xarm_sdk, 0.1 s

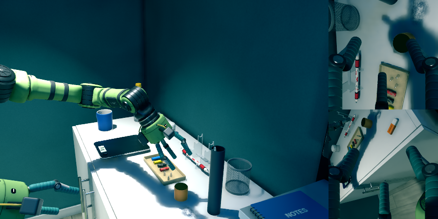R 486 -26 992, 42 73 -53, 62 -66 -42, 69. L 600 360 927, 56 14 -82, -19 -94 -29, 66. Camera 818 -380 1355, -32 89 -33, 94 34 0
right.set_servo_cartesian([485.7, -25.9, 991.8, -141.6, -47.5, 13.0])
right.set_gripper_position(574)
left.set_servo_cartesian([599.9, 359.7, 927.1, -160.7, -29.8, -21.2])
left.set_gripper_position(554)

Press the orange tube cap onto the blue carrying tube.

right.set_servo_cartesian([485.5, -26.0, 991.8, -141.6, -47.5, 13.0])
left.set_servo_cartesian([593.2, 361.2, 881.2, -162.0, -28.5, -19.4])
